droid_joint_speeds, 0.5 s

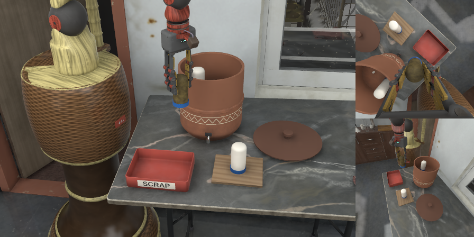R joints 3 0 25 111 1 44 -157, 479 -19 289, -1 1 -100, -45 -89 0, 46. Torso joints 264. Camera 1055 -973 890, -44 71 -55, 86 50 -4

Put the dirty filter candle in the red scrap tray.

[0.34, 0.23, 0.18, 0.01, 0.00, -0.43, 0.12, 0.72, 0.006]
